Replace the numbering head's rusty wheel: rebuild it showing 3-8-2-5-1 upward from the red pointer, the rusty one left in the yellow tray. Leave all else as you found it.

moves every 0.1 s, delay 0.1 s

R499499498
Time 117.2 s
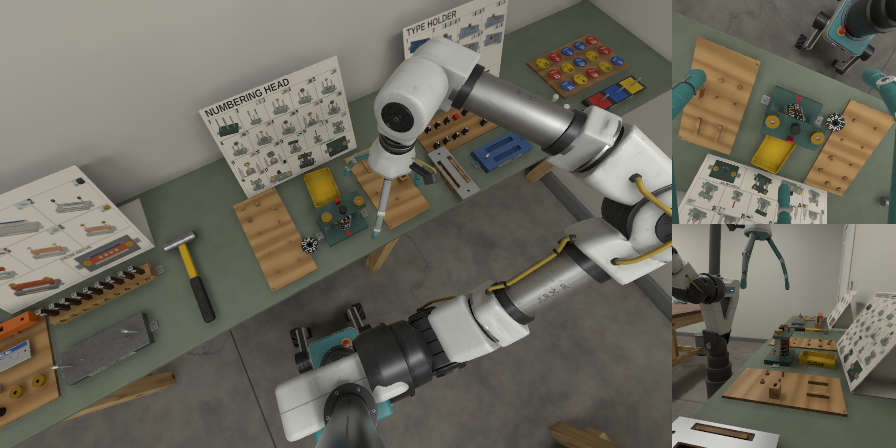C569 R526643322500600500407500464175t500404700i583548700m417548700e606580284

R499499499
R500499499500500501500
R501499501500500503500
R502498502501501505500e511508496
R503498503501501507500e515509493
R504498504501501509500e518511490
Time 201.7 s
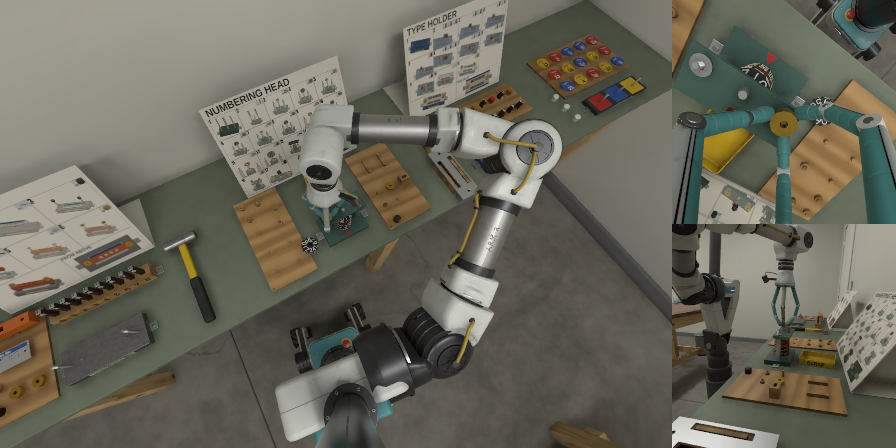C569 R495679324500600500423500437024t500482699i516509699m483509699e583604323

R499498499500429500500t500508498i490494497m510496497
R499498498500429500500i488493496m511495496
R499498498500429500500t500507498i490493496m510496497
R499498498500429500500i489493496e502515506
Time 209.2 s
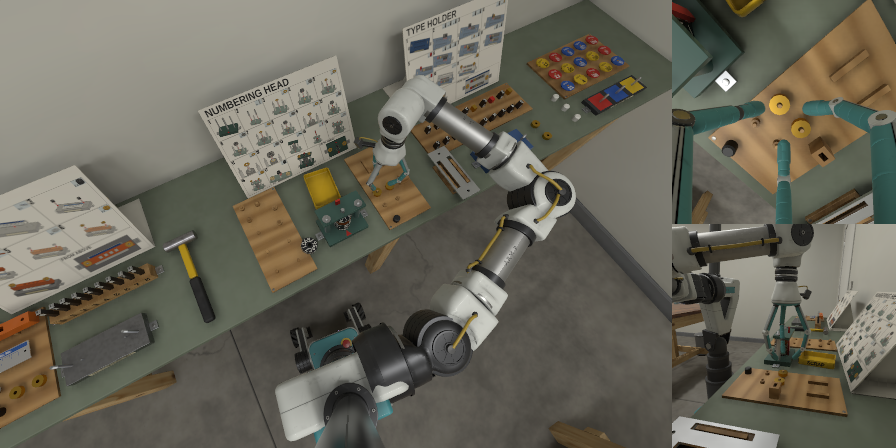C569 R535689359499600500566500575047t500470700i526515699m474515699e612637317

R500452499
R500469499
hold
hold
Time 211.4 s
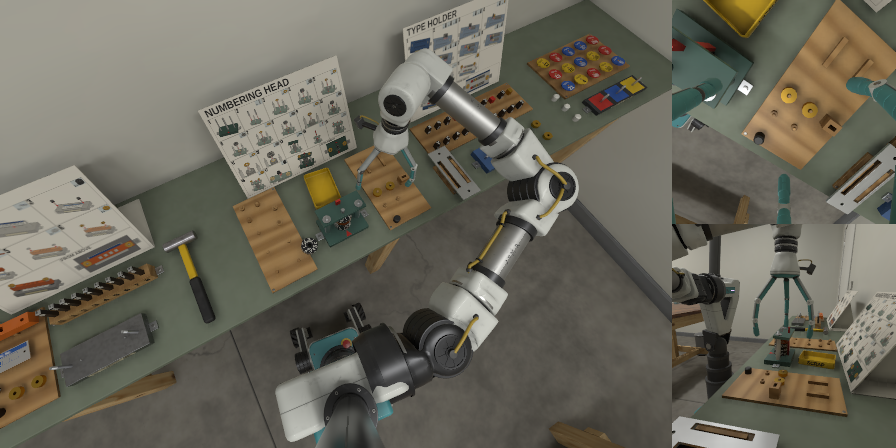C569 R533674355500600500584500554142t500423700i568539700m432539700e608630318

R491499488500525500500t500512500i491495500m510494500e501497499
R491499488500525500500t500512500i491495500m510495500e500497499
R491500488500525500500t500512500i491495500m510495500e499498500
R491500488500525500500t500512500i490494500m510494500
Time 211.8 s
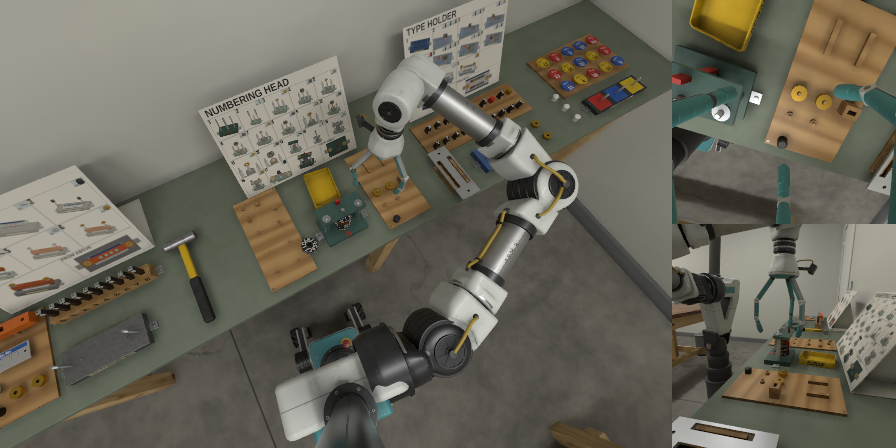C569 R530674352500600500596500528112t500439700i556532700m445531700e608628318

R490500488500525500500t500512500i490494500m510494500
R491499488500525500500t500512495i490494500m510494500
R491499488500525500500t500512483i490494497m510494493
R491499488500525500500t500512473i490494487m510494483
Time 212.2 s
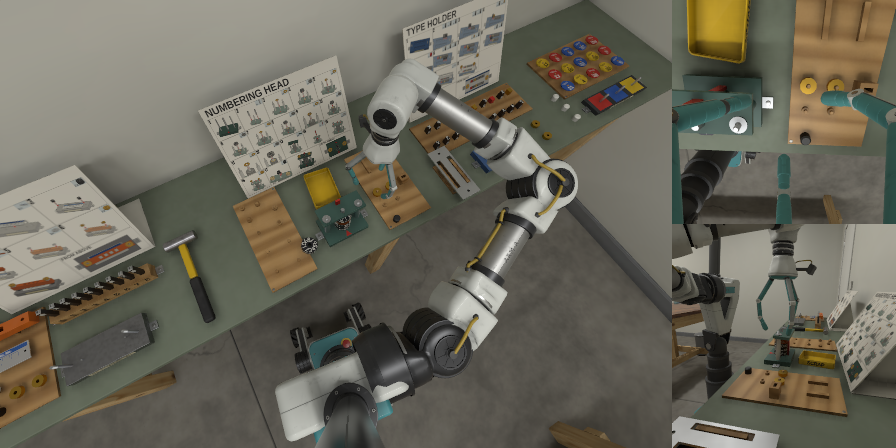C569 R527674348500600501600500499081t500456698i543525700m458524700e607628319

R491499488500525500500t500511476i490494477m510494472
R491500488500525500500t500511487i490494473m509495477
R491500488500525500500t500510496i491495482m509495487
R491500488500525500500t500506499i492495492m508496496e499495499
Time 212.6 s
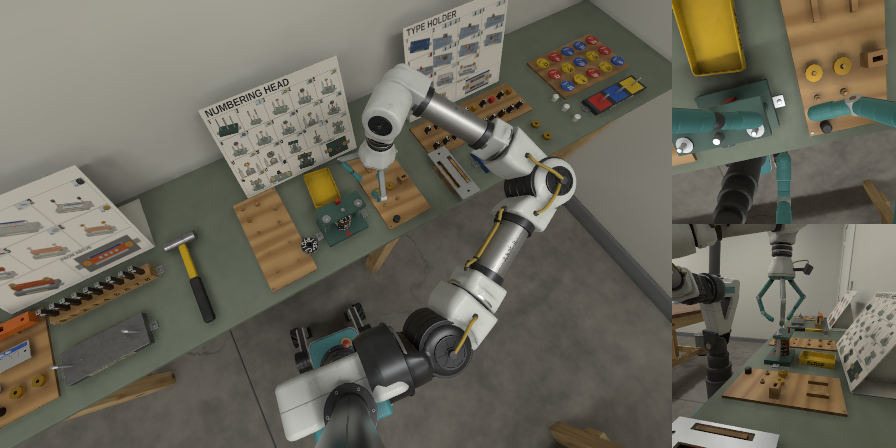C569 R524674345500600500596500471045t500473668i527515675m474515671e606627320

R490499488500525500500t500506498i497498497m504498497
R490499488500524500500t500512493i488493493m512493493
R491499488500524500500t500501500i498499500m501499500
R491499488500525500500t500495503i501501503m498501503
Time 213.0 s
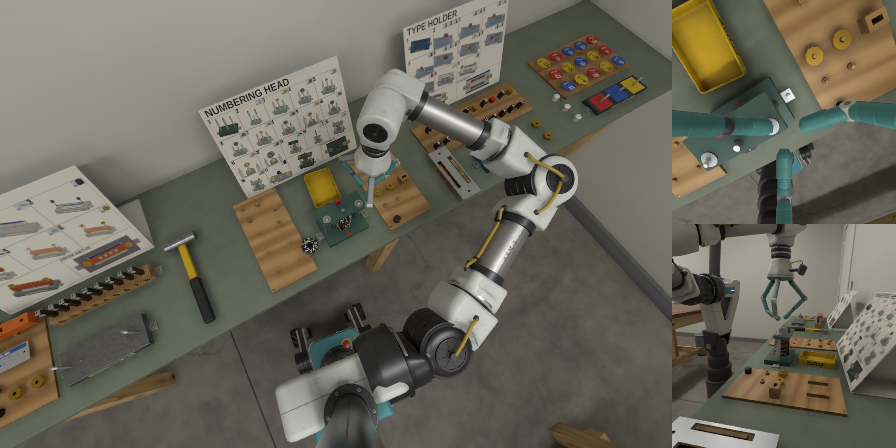C569 R521674340500600501582500442017t500487663i514508663m487508663e604624320

R491500488500525500500t500493504
R491502488500524500500
R492506489500522500500
R494517492500516500500
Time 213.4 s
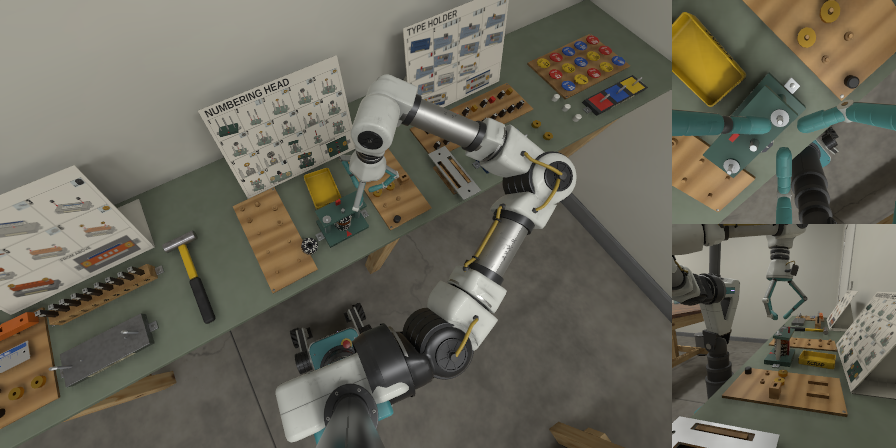C569 R519675337500600501565500424028t500480667i518510667m482510667e603623320

R496528495
R498533497
R499532499e507512499
R500524499
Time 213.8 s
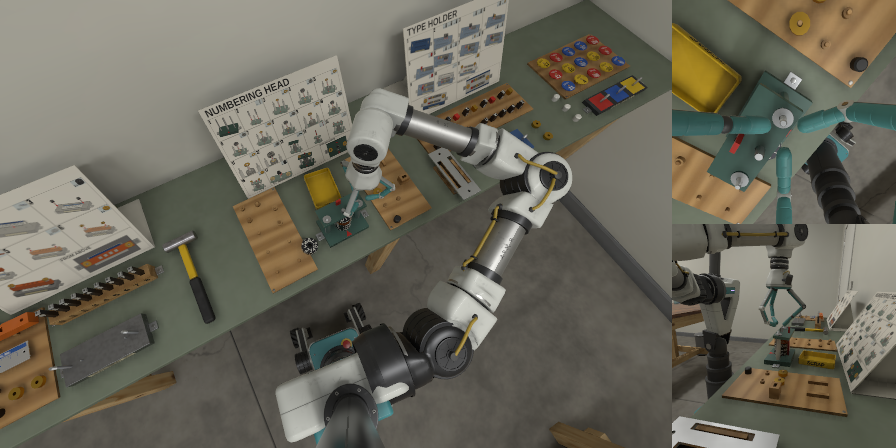C569 R518684335500600500553500415028t500480668i518510667m482510667e603627321

R500516499
R500509498
hold
hold
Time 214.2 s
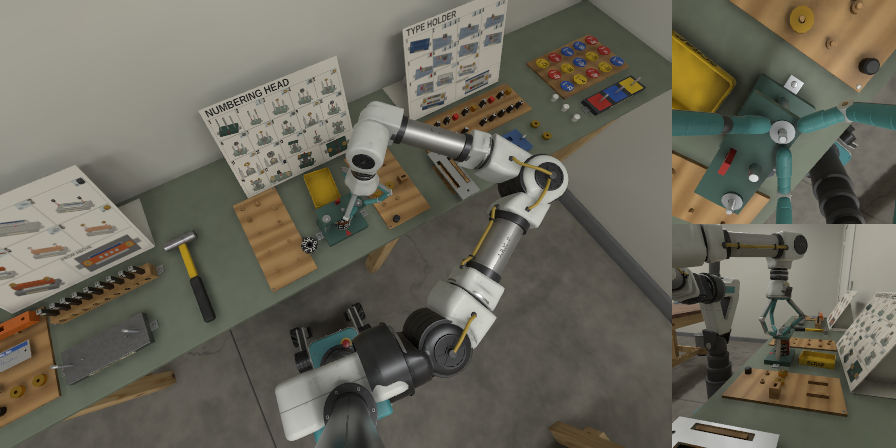C569 R517690336500600500553500415028t500480667i518510667m482510667e604629322

Rt500502500i498498500m502499500
R499500499t500505500i496497500m504498500
hold
Rt500500501i499500500m501500500
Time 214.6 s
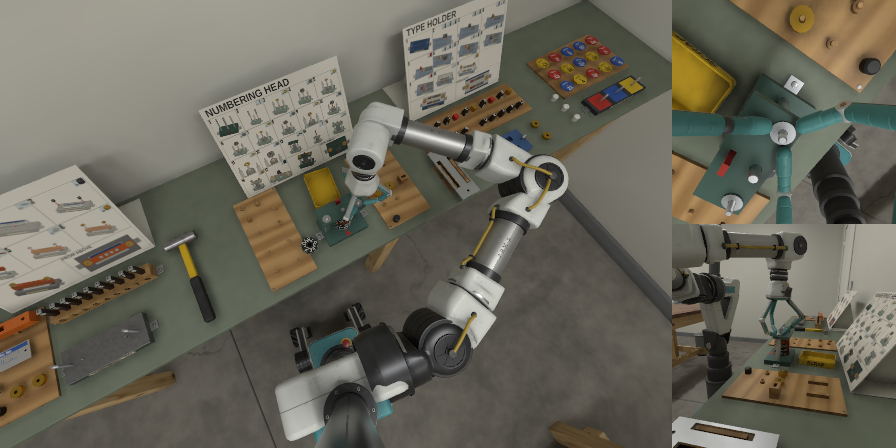C569 R517690336500600500553500415023t500482667i516509667m484509667e604629322

Rt500502499i496498498m504497498
Rt500503499i495497498m505497498
hold
hold
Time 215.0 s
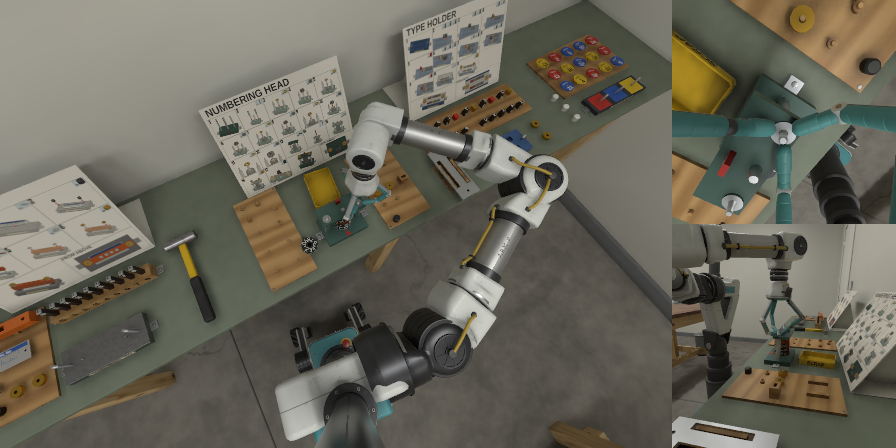C569 R517690336500600500553500415017t500485666i513507666m487507666e604629322

R500499499t500502499
R500496499
R500491499i496498498
R499485499t500503499i495498498m504498498
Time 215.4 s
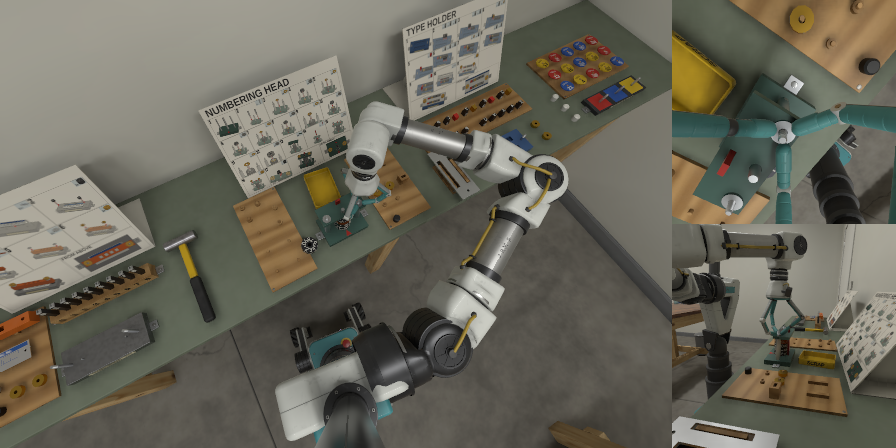C569 R517689336500600500553500415017t500486666i513507667m487507667e604628322

R499481499t500504498i495497497m505497497
R501478499500501500500i494497497m506496497
R505477501500502500500t500505497i494496496m507496496
R516481506500506500500t500506497i493496496
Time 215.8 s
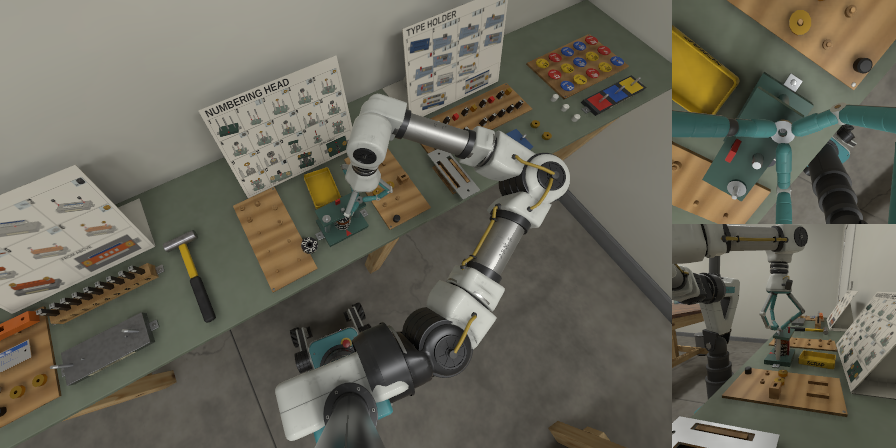C569 R518684336500600500553500415016t500485666i513507667m487507667e603627322

R527488512500510500500i492495495m508495495
R536494516500513500500t500507496i491495495m509494495
R539497517500514500500t500508496i491494495
R539499517500514500500t500508495i490494494m511494494
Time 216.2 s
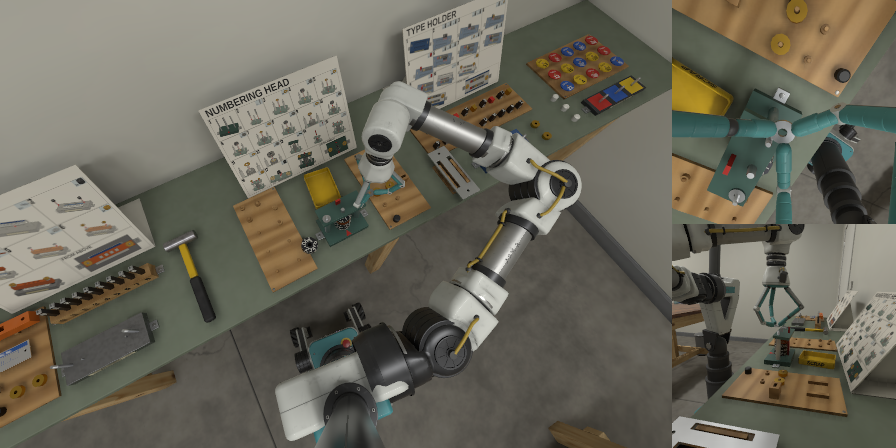C569 R526680341500600500543500410016t500486666i513507666m487507666e608628318

R539500517500514499500t500509495i489493494e524509480
R538503517500513499500m511493494e524510480
R537507517500513499500e522511481
R534513515501512499500e520513482
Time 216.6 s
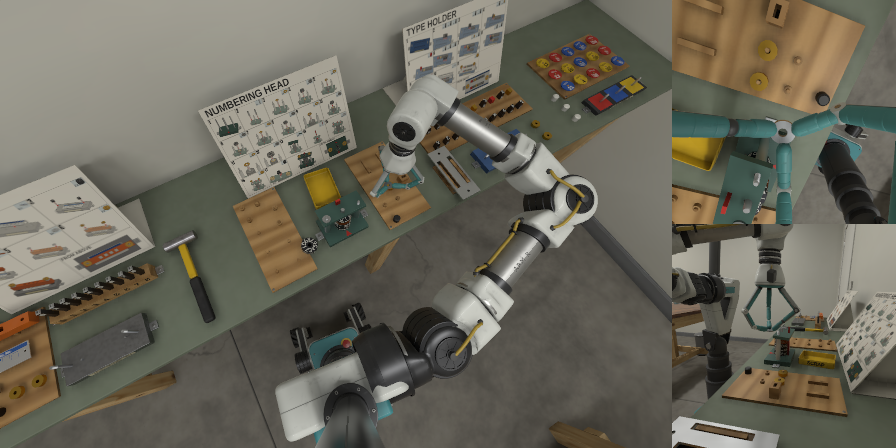C569 R540681347500600500529500404016t500486666i513507667m487507666e616630311

R530520513501511499500
R523527509501508499500
R516531507500506500500
R510534504500504500500
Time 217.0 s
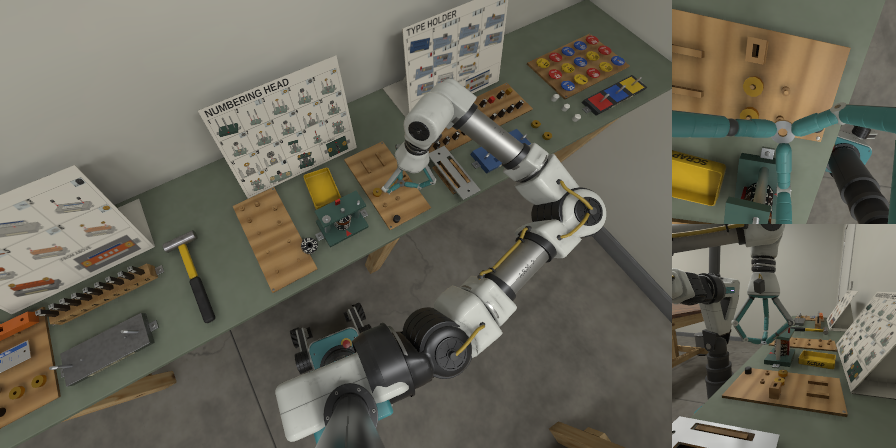C569 R550689352500600500516500401016t500486666i513507667m487507666e623636305

R505535502
R502536500
R500535499
R499534498
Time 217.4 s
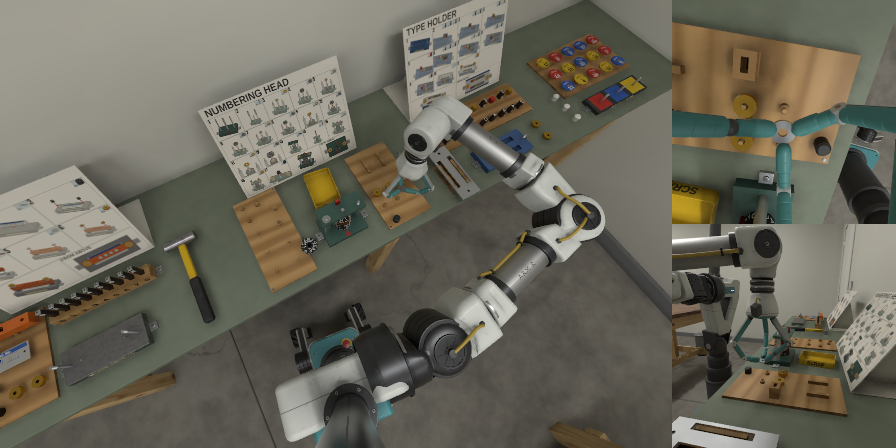C569 R551700352501600500514500401016t500486666i513507667m487507666e624638304

R499530498
R499521498
hold
hold
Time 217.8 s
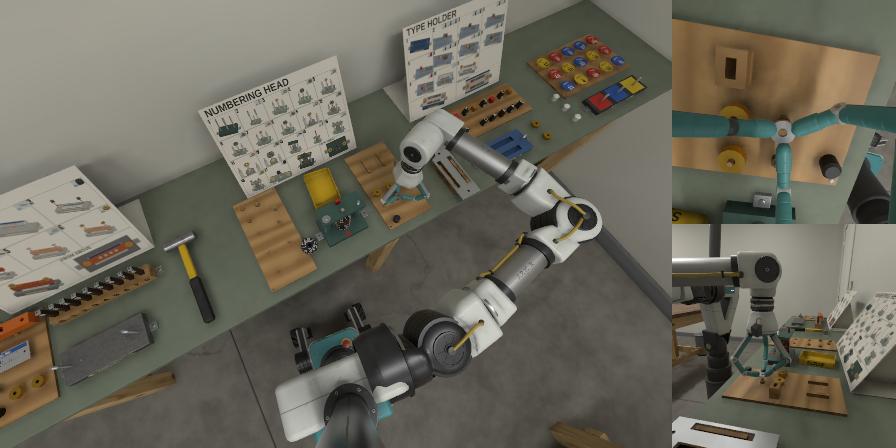C569 R551710352501600500514500401016t500486666i513507667m487507666e625641303

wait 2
R500499499
R500500498
R500502498
R500504498
R500505499
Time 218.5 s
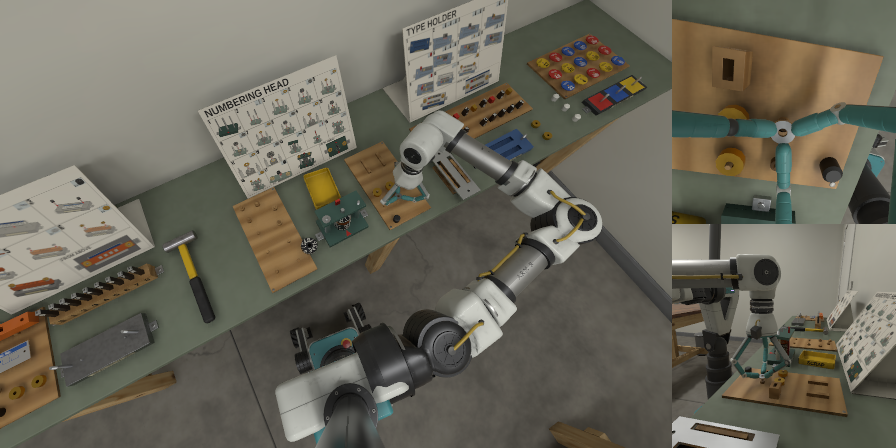C569 R551711352500600500514500401016t500486666i513507667m487507666e625642303

R499506499
R499504499
hold
hold
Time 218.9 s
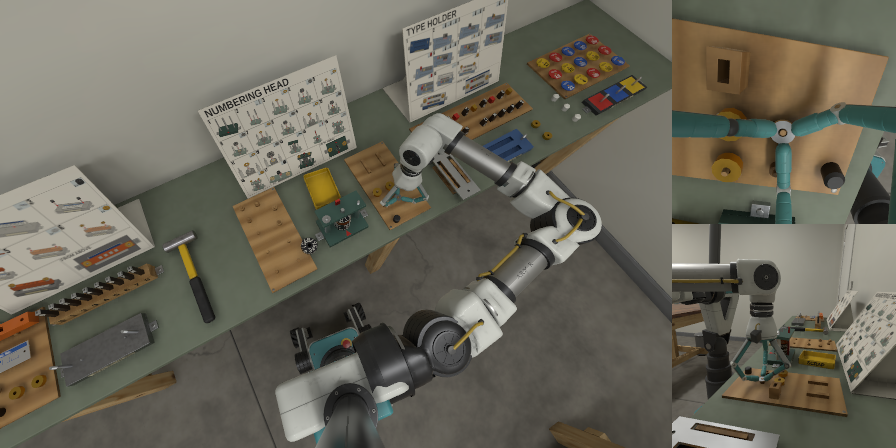C569 R551713352500600500514500401016t500486666i513507667m487507666e625642303

Rt500506496i492495495m508495495
Rt500502499i497498499m503498499
Rt500499500i501500500m499500500
Ri501501500m499501500
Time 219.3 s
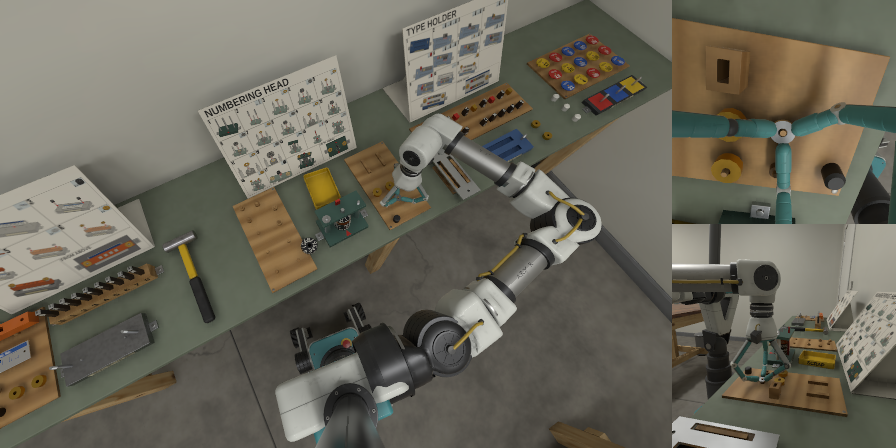C569 R551713352500600500514500401017t500485666i513507667m487507667e625642303

Rt500498500i502501500m498501500
Rt500497500i503502500m497502500
Rt500495500i505503500m496503500
Rt500496501
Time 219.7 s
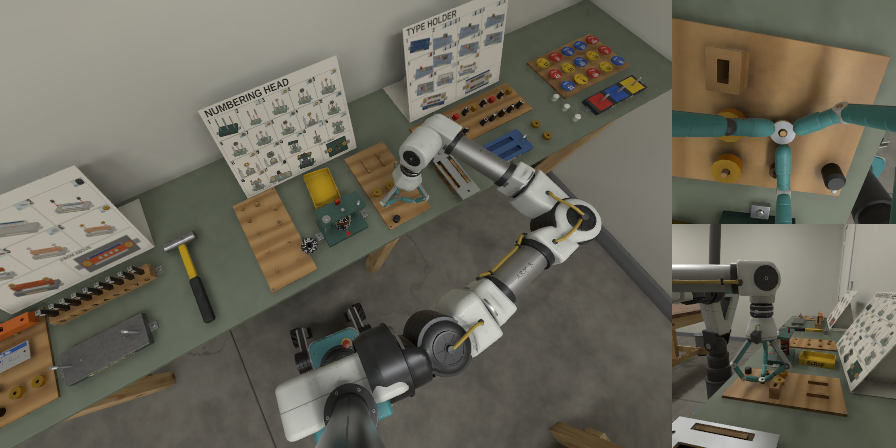C569 R551713352500600500514500401023t500482666i516509667m484509667e625642303

Rm498502501
Rt500499502i501501501
R499497498t500499501
R499489498
R499478499e502494498
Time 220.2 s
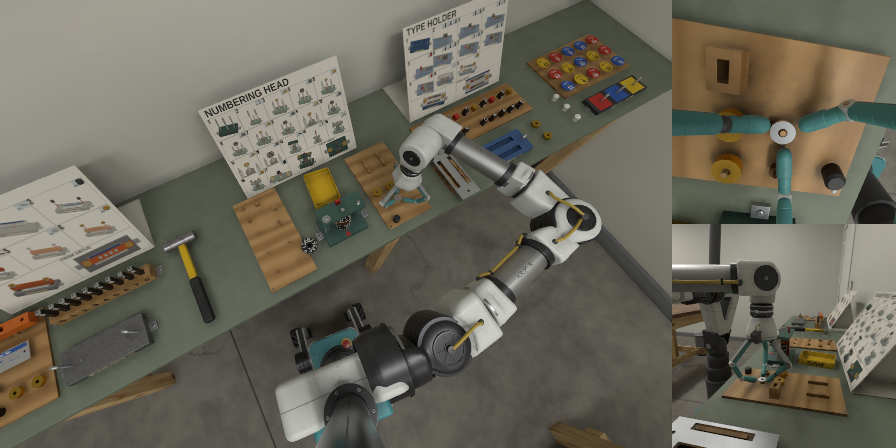C569 R551713352500600500514500401030t500479668i519511668m482511667e625642303

R499463499e499490500
R498451498e498486502
R494443496500499500500
R487440493500498500500
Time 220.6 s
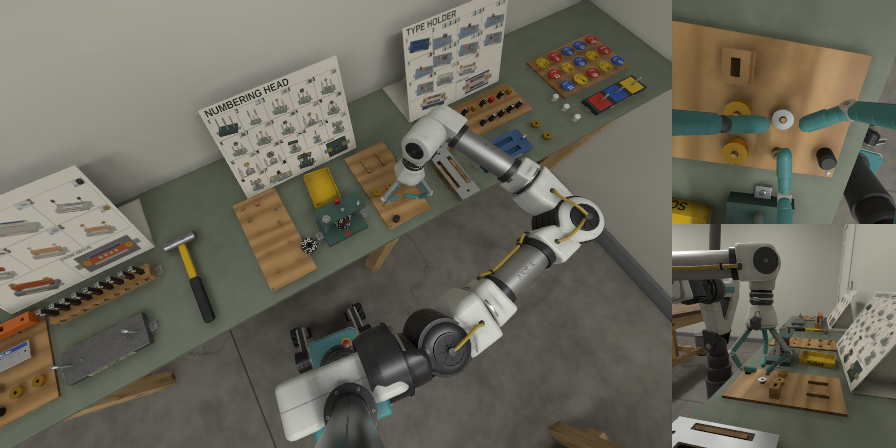C569 R551701352500600500514500401031t500478668i519511668m482511667e624638304

R474446486500496500500t500501500i499499500m501499500
R462457480500494500500
R450472474500492500500
R444485471500492500500
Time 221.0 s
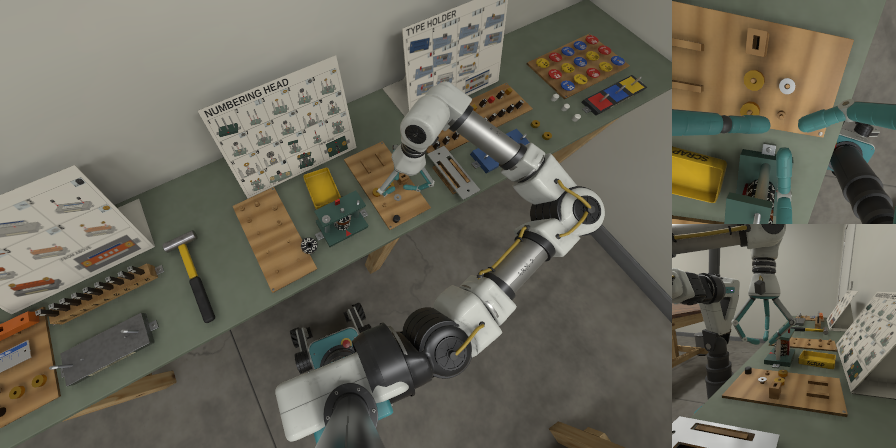C569 R542684348500600501519501402029t500479668i518510668m482510667e618632310

R441493469500491500500e467484526
R440497469500491500500e463482526
R440498468499491500500
R440499469499491500500
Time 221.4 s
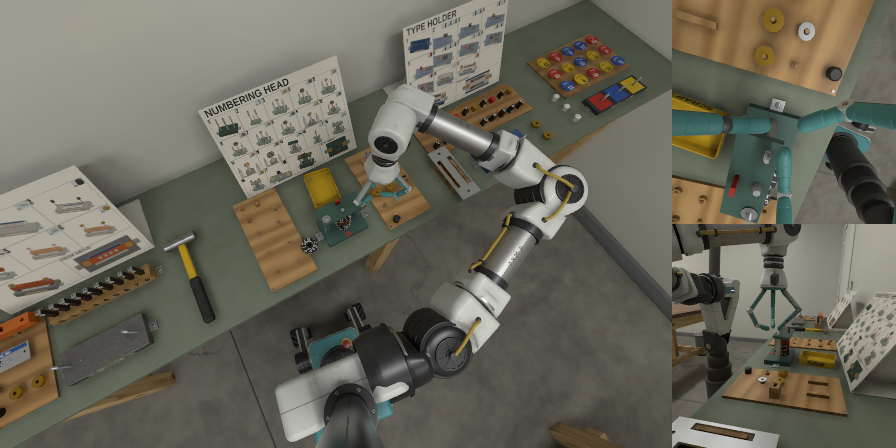C569 R526682339500600501528501404028t500479668i518510668m483510667e609627317

R440499468499491500500
R441500469500491501500
R447503472500491501500e457490519
R455507476500493501500
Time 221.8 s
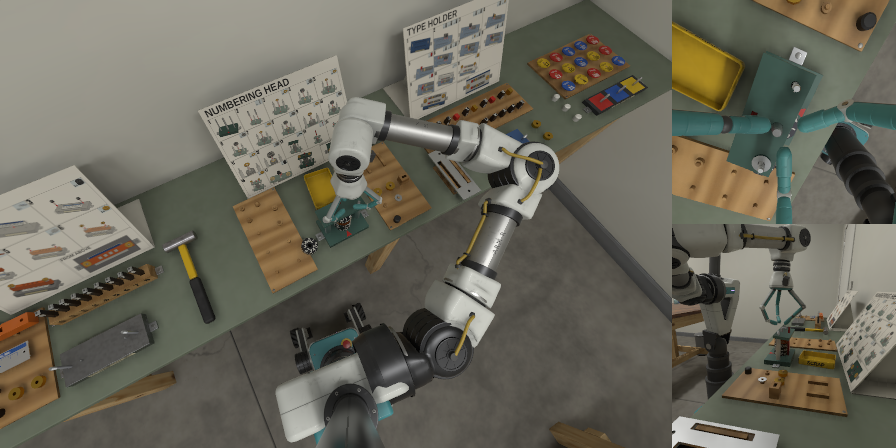C569 R507682329501600500538500407028t500479668i518510668m483510667e593622326

R471514484
R485519491500498501500
R495519496
R500514498
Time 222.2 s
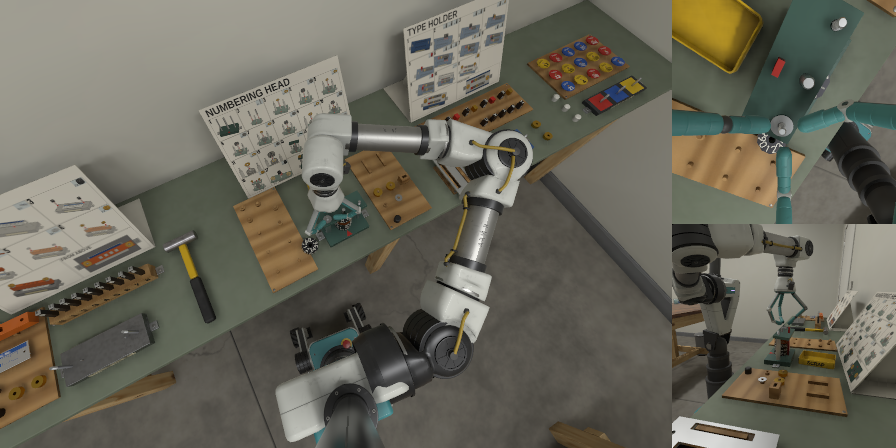C569 R495687323500600500544500410028t500479668i518510668m483510667e583621331

R500508499
hold
hold
hold
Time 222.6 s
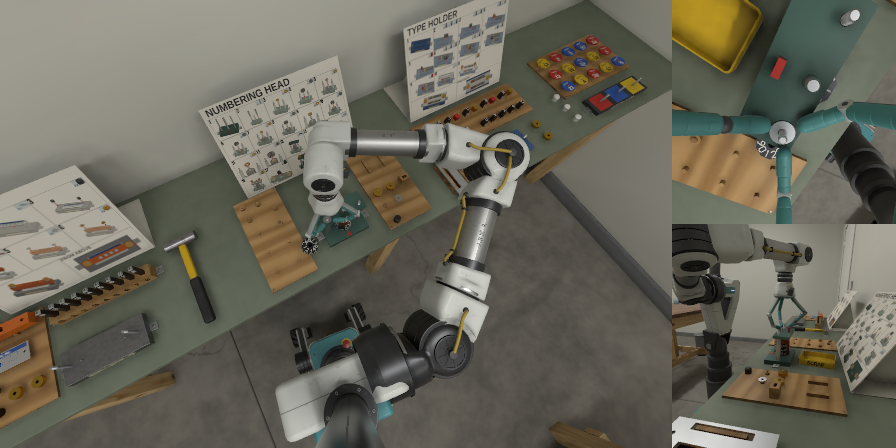C569 R495689323500600500544500410028t500480667i518510667m483510667e583622331

Rt500505500i496498500m504497500
hold
Rt500504500i496498500m504498500
Rt500504499i495497498m505498498
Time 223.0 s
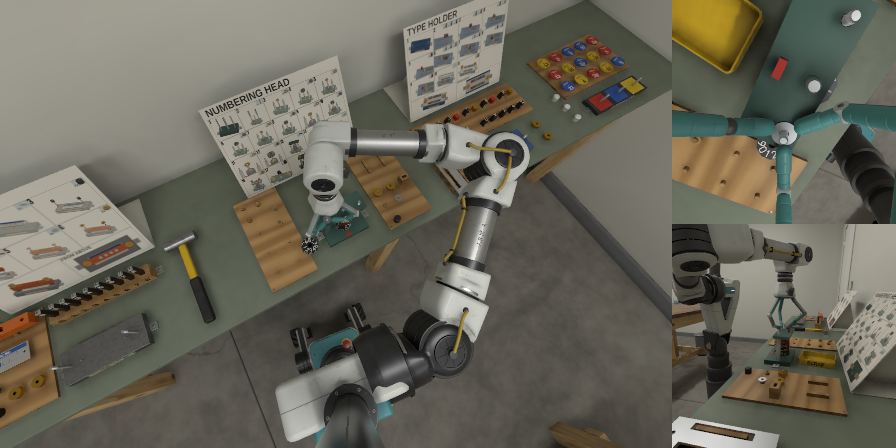C569 R495690323500600500544500410020t500484667i515509667m486508667e583622331

Rt500503498
Rt500503499i495497498m505497498
hold
hold
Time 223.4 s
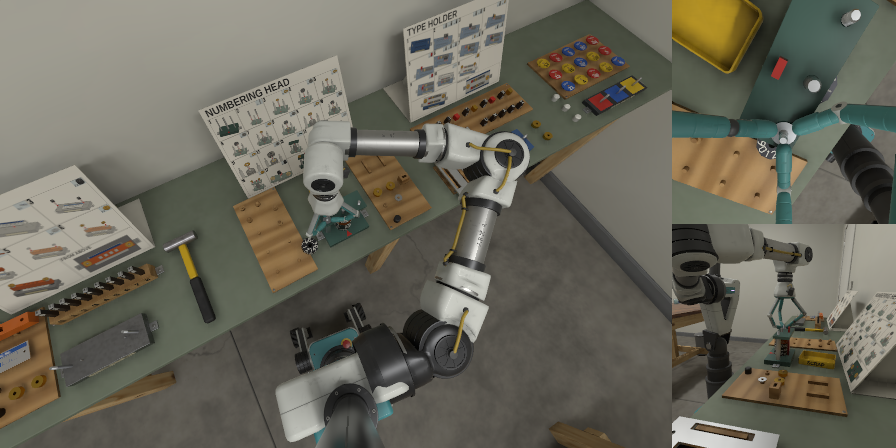C569 R495690323500600500544500410017t500486666i514507667m487507667e583622331

R500498499t500503498i495497497m505497497
R500494499t500504498i494497497m506497497
R499489498t500505498i493497497m507496497
R499483498t500505497i492496496m508496496
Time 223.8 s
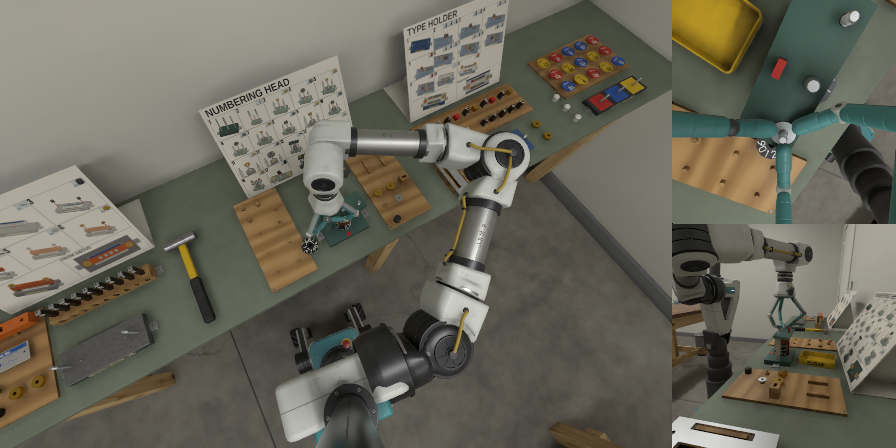C569 R495689323500600500544500410017t500486666i514507667m487507667e583622331

R500479499t500506497i491496496
R502477500i491495495m509495495
R510479504500503499500t500507497i490495495
R521485509500507499500t500506497
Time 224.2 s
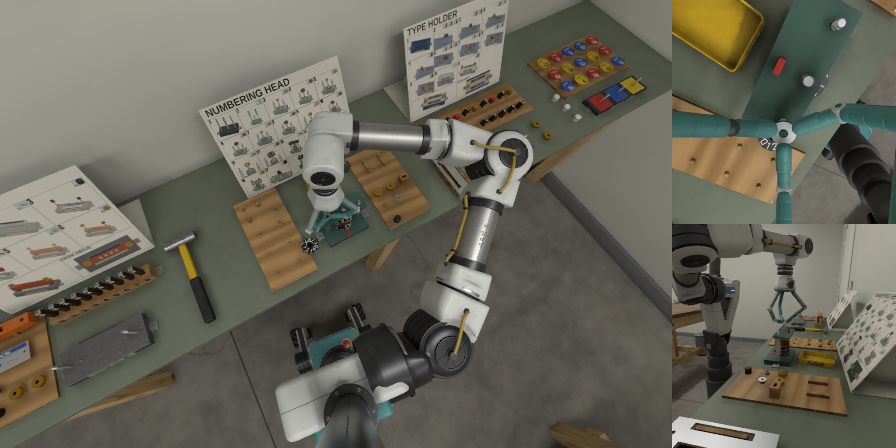C569 R496682323500600500544500410016t500486666i514507667m487507667e583620330

R531491514500511500500i491496495e532503486
R537496517500512500500m508496496e540508484
R539498518500513500500i492496496e540508482
R539499518500513499500t500505497
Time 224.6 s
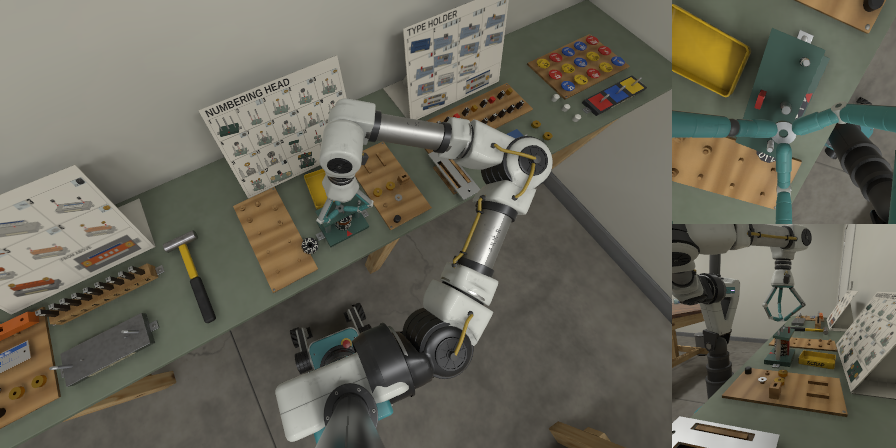C569 R506680328500600500533500406016t500486666i514507667m487507667e591620327

R538499518500513499500
R538499518500513499500
R539499518501513499500
R539499518501513500500
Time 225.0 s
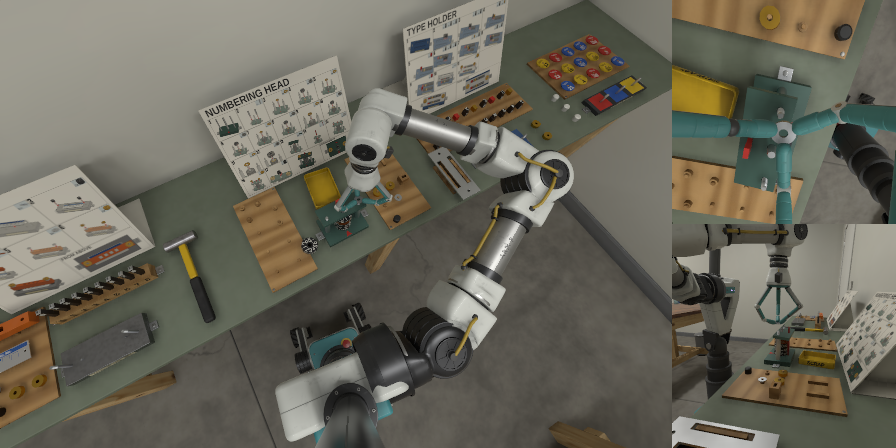C569 R518680335500600500518500402016t500486666i514507667m487507667e602624321

R538501518501513500500
R537505517500512499500
R534511516500511499500
R531518514500510499500
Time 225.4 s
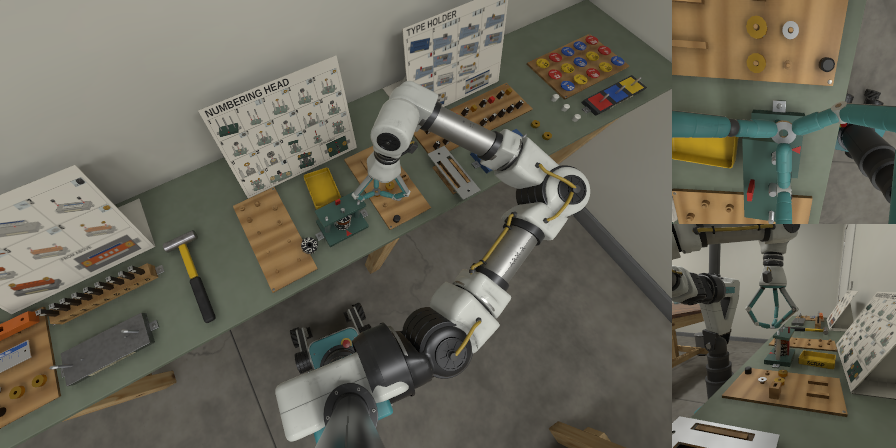C569 R532682342500600500502500400016t500486666i514507667m487507667e613629314

R526524511500509500500
R519529508501507500500
R513533505e514513489
R507534503501502500500e510511492
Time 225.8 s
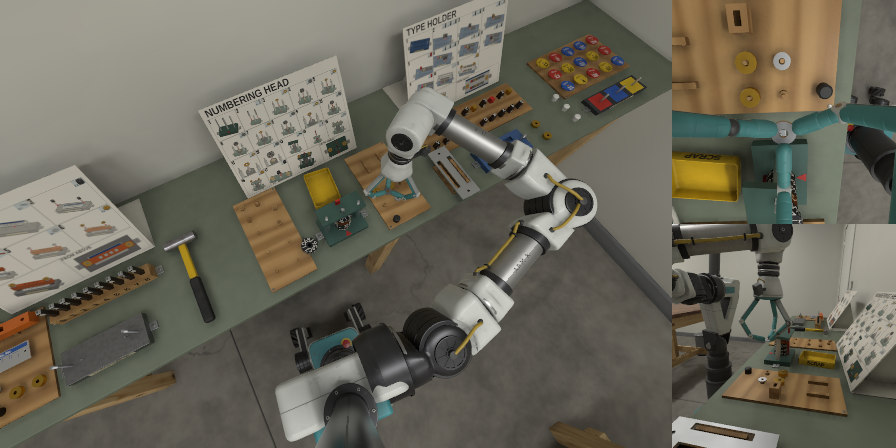C569 R540691346500600500494500400016t500486666i514507667m487507667e619634310

R503535500e507510494
R501535499500501500500
R499534499
R499533499
